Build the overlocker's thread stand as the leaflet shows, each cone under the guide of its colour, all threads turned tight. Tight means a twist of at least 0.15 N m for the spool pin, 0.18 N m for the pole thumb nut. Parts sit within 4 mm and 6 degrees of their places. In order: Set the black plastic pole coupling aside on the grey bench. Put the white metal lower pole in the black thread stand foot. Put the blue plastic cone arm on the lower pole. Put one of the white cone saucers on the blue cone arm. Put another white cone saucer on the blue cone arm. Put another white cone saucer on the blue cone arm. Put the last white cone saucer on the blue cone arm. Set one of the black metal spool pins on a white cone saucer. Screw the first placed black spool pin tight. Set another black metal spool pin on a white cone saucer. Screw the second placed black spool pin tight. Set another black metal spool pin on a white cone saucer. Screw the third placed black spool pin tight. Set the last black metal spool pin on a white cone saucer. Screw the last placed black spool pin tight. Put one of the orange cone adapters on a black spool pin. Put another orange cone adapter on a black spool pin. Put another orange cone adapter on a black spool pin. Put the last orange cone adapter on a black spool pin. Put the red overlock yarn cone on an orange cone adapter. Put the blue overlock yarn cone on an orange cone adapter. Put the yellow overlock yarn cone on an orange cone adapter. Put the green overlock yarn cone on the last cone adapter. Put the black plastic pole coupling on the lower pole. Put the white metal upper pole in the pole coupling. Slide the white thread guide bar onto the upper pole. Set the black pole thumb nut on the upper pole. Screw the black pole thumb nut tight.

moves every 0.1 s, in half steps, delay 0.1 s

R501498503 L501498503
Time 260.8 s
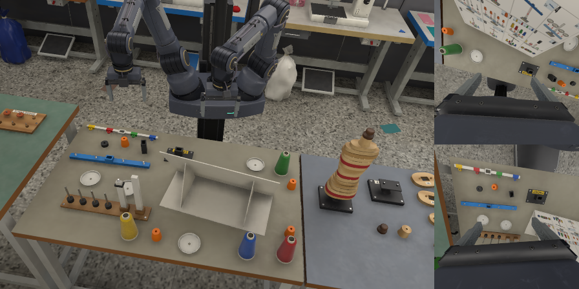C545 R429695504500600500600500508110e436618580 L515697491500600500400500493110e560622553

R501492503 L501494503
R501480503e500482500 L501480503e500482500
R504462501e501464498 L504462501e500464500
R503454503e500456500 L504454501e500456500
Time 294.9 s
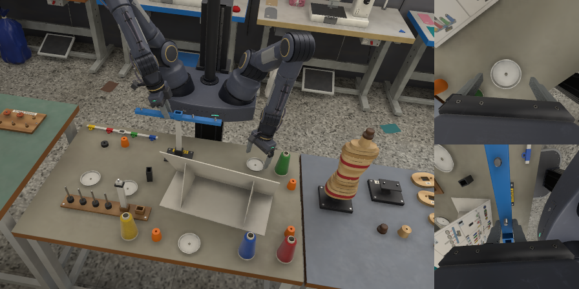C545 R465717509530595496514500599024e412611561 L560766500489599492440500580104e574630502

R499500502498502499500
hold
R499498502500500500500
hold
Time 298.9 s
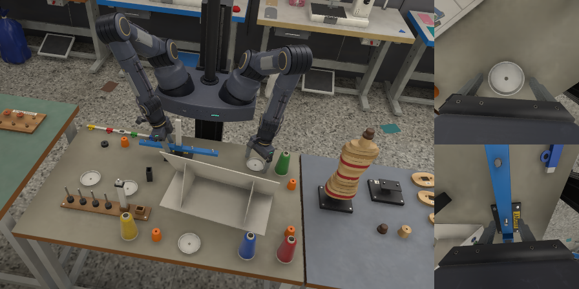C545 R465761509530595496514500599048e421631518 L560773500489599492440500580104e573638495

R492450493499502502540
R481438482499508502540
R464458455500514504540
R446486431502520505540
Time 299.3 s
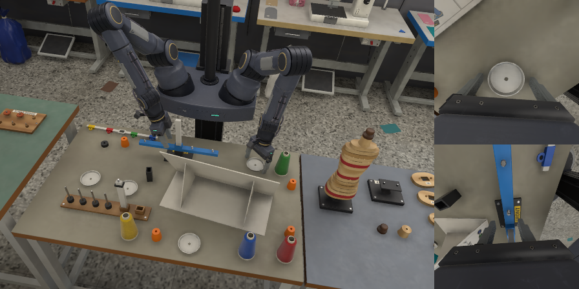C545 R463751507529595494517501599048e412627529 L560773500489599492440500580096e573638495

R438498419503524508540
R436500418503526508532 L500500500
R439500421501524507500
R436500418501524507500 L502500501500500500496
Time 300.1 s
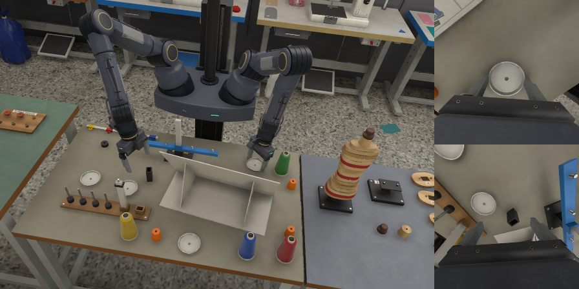C545 R437749472516598491551500586104e405635527 L560773500489599492440500580077e573638495

R460552449502518505500
R476568469
R488560487
R496538499
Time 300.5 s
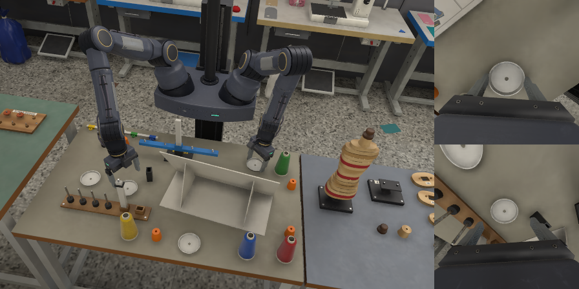C545 R428760460511599492562499579104e405646518 L560773500489599492440500580077e573638495

R501516503
hold
hold
hold
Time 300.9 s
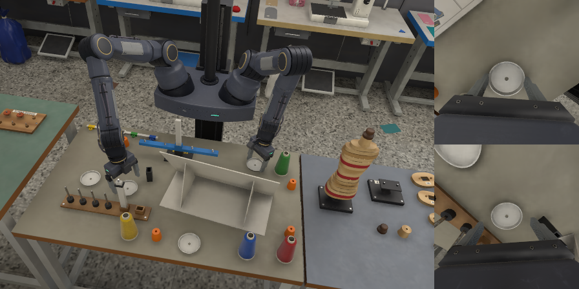C545 R427766460511599491562500579104e405650515 L560773500489599492440500580077e573638495

hold
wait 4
L499486502
L499468502
L501440503
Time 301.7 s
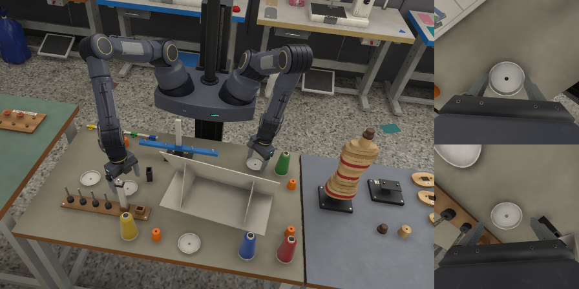C545 R427766460511599491562500579104e405650515 L560771500489599492440500580077e573637496

L497418503
L481412505500504500500
L461420506500510500500
L435446506500520500500
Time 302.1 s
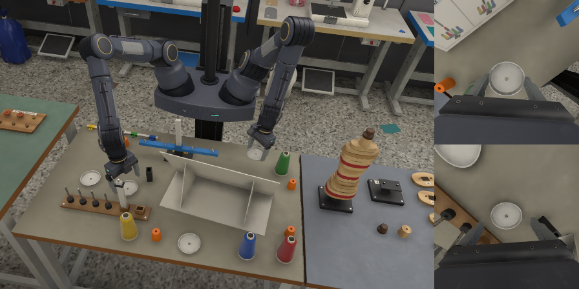C545 R427766460511599491562500579104e405650515 L557754500489599492442500581077e573621511

L410472509500528500500
L399488509500532500500
L397494510499532502500
L397496510499530502500
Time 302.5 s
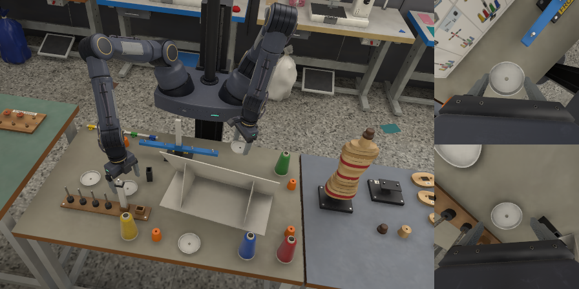C545 R427766460511599491562500579104e405650515 L538748502488599495460500592077e560614516

L396494512499530502500
L396494512500532500500
L396496512500532500500
L399496511501530503500
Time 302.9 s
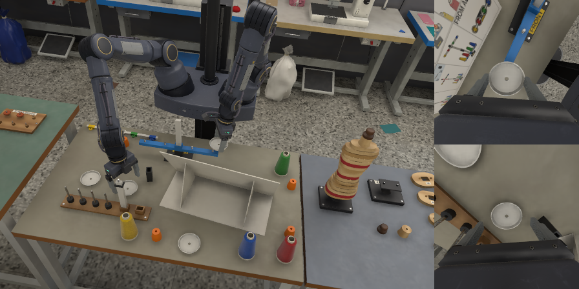C545 R427766460511599491562500579104e405650515 L515747504487599498483500599077e543614516

L401496510501530503500
L410504509499530502500
L425512509499528502500
L455520505500520500500
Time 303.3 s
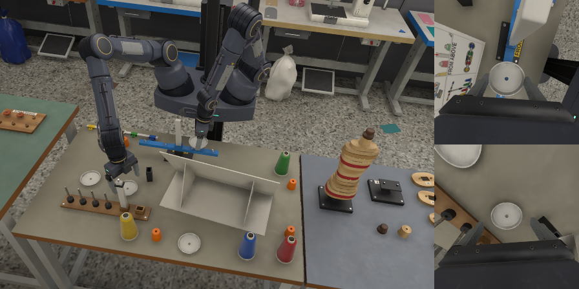C545 R427766460511599491562500579104e405650515 L494748506486599501506500600077e531617516

L484524502500512500500
L497518501
L502506501499502502500
hold
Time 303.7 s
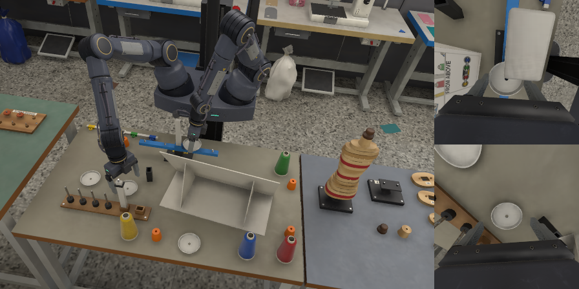C545 R427766460511599491562500579104e405650515 L489752506487599502514500599077e525621513

hold
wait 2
L504498501
hold
L504498501
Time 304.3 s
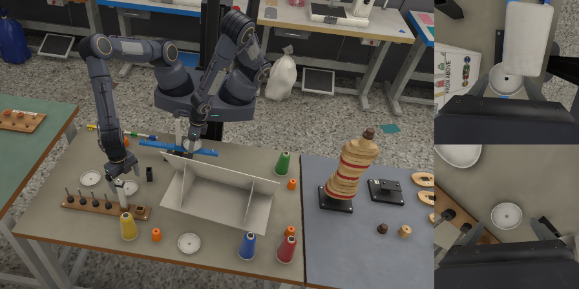C545 R427766460511599491562500579104e405650515 L490752506486599502514500599077e525621513

hold
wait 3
L500502500
L500504500
L502506501
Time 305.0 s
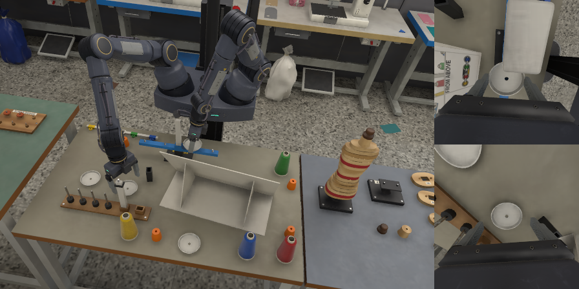C545 R427766460511599491562500579104e405650515 L490752506486599502514500599077e525621513

L502506501
L502508501
L502510501
L501510503
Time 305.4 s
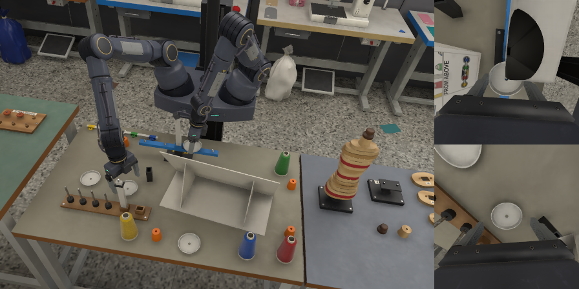C545 R427766460511599491562500579104e405650515 L490754506486599502514500599077e524622512

L501510503
L502510501
L502506501
hold
